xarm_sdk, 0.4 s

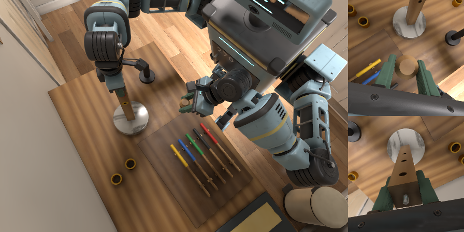R 564 -162 296, -1 1 -100, 47 88 0, 36. L 439 22 285, 33 -45 -83, -80 -60 0, 35. Base. Camera 692 192 925, -29 -24 -93, -73 68 5
right.set_servo_cartesian([564.1, -162.1, 296.3, 180.0, -0.8, 152.0])
right.set_gripper_position(278)
left.set_servo_cartesian([439.1, 22.0, 285.2, 179.7, -33.8, -53.1])
left.set_gripper_position(267)
base.move(0.0, 0.0, 0.0)

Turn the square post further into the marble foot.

right.set_servo_cartesian([563.8, -161.8, 296.1, 180.4, -1.1, 114.9])
right.set_gripper_position(7)
left.set_servo_cartesian([439.4, 22.4, 285.1, 179.6, -33.8, -53.1])
left.set_gripper_position(0)
